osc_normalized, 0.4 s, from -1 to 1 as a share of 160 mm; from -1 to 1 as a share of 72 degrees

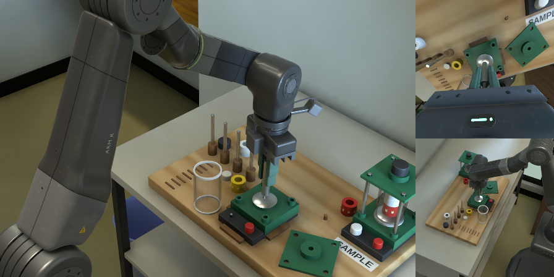R 550 -7 133, -1 0 -100, -26 -96 0, 15. Base. Camera -182 -663 946, 53 60 -59, 75 -66 0

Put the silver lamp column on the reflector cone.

[-0.001, -0.003, -0.034, 0.000, 0.002, 0.000, 1.00, 0.000, 0.000, 0.000]
